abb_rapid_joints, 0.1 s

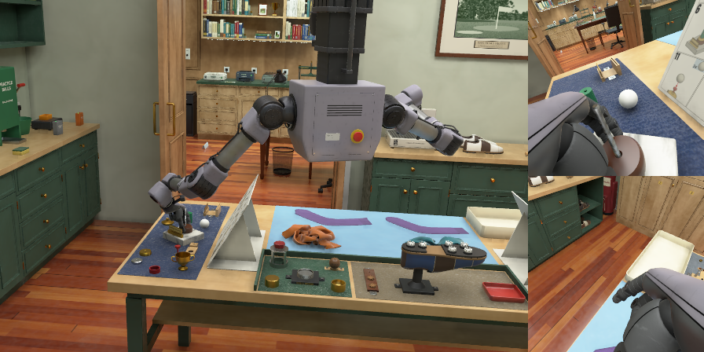R joints 17 64 111 44 -105 117, 480 -572 425, 41 24 -88, -9 -95 -30, 63, tips 15 -7 124, 25 99 126, 5 44 74, -11 40 66, -27 38 59. L joints 7 39 67 78 -61 -41, 446 465 52, -11 -32 -94, -94 33 0, 51, tips 15 -13 124, 23 -79 125, 5 -79 125, -12 -42 56, -28 -39 51. Torso joints 589. Base. Camera -1726 700 906, 93 -25 -27, -25 -97 3
T_ROB_R: MoveAbsJ [16.8,64.4,110.8,43.9,-105.0,117.0], vmax, fine, tool0;
T_ROB_R: g_MoveTo 63.1;
T_ROB_R: Set_thumb [15.0,-6.5,124.3];
T_ROB_R: Set_index [25.3,99.5,126.1];
T_ROB_R: Set_middle [5.0,43.5,74.2];
T_ROB_R: Set_ring [-11.3,40.0,65.9];
T_ROB_R: Set_little [-27.0,37.5,59.2];
T_ROB_L: MoveAbsJ [7.5,38.7,67.5,78.4,-61.0,-40.6], vmax, fine, tool0;
T_ROB_L: g_MoveTo 50.8;
T_ROB_L: Set_thumb [15.2,-13.3,124.5];
T_ROB_L: Set_index [23.4,-78.8,125.5];
T_ROB_L: Set_middle [5.0,-79.3,125.3];
T_ROB_L: Set_ring [-11.7,-42.1,56.1];
T_ROB_L: Set_little [-27.6,-39.4,51.1];
Set_torso [589.4];
Set_base [0.0,0.0,0.0];

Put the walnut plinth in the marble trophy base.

T_ROB_R: MoveAbsJ [16.8,64.5,110.7,44.0,-104.9,117.0], vmax, fine, tool0;
T_ROB_R: g_MoveTo 62.8;
T_ROB_R: Set_thumb [15.3,-6.2,123.9];
T_ROB_R: Set_index [25.4,99.5,126.0];
T_ROB_R: Set_middle [5.0,43.3,74.6];
T_ROB_R: Set_ring [-11.3,40.0,66.0];
T_ROB_R: Set_little [-27.3,37.5,59.3];
T_ROB_L: MoveAbsJ [7.6,38.3,67.0,78.0,-60.8,-41.0], vmax, fine, tool0;
T_ROB_L: g_MoveTo 36.2;
T_ROB_L: Set_thumb [16.9,-31.6,122.0];
T_ROB_L: Set_index [22.4,-69.4,124.4];
T_ROB_L: Set_middle [5.0,-70.0,123.4];
T_ROB_L: Set_ring [-11.5,-41.7,56.2];
T_ROB_L: Set_little [-27.2,-39.1,51.9];
